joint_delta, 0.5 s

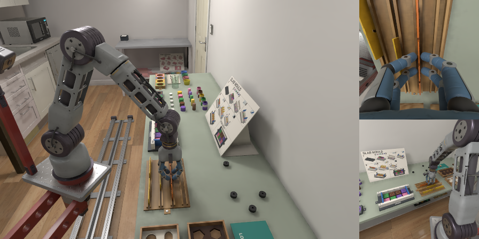R joints 79 21 120 0 40 -15, 400 -450 44, 0 0 -100, 44 -90 0, 7, tips 19 -12 147, 18 11 147, -18 11 146, -18 -12 146. Torso joints 296. Base. Camera -228 -739 708, 80 32 -50, 36 -93 -1

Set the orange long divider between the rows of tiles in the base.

R499501501500497501493t500506500i500495500m500494500r500506500 B500500500
